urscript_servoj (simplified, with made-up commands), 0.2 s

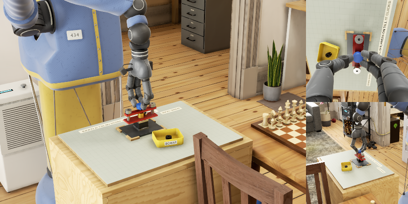R joints 124 18 -117 108 -66 25 -6, 704 -2 125, 0 -1 -100, -100 -7 0, 17, tips 0 -20 175, 15 20 177, -15 19 177. Torso joints 526. Camera 2249 -754 894, -81 42 -41, 47 88 -1
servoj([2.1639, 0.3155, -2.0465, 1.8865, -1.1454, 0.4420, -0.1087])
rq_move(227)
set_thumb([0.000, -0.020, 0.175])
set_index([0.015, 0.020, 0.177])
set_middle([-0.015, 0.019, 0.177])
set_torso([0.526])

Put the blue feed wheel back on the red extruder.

servoj([2.1569, 0.3153, -2.0487, 1.8868, -1.1428, 0.4347, -0.1083])
rq_move(252)
set_thumb([0.000, 0.012, 0.158])
set_index([0.015, -0.008, 0.165])
set_middle([-0.015, -0.007, 0.166])
